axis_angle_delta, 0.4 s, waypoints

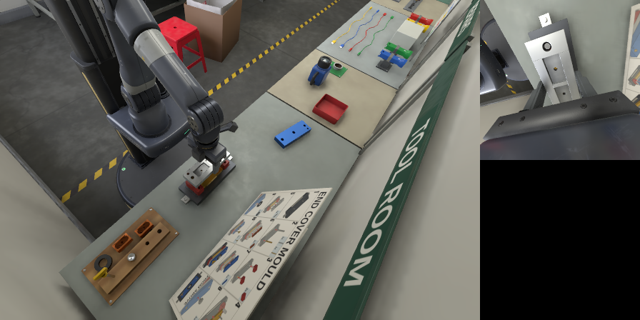R 449 -58 99, 0 0 -100, 100 -1 0, 58. Base. Camera 711 -314 721, -26 46 -85, 78 62 9

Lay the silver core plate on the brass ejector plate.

position: 0.0 0.1 -0.9; gripper: 4.8
base: 0.0 0.0 0.0
